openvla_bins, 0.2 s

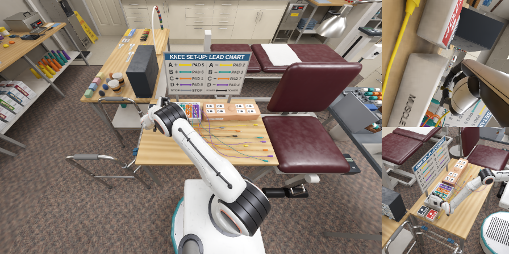R -124 -169 1070, 83 -23 51, -51 -70 50, 0, tips 23 56 154, 29 81 158, 9 64 89, -15 62 80, -32 60 72. Base. Head 0 54. Camera 864, 0 -58 -81

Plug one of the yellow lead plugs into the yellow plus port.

128 128 128 128 128 128 0 128 128 128 128 127 127 128 128 128 128 128 128 128 128 128 128 128 128 128 128
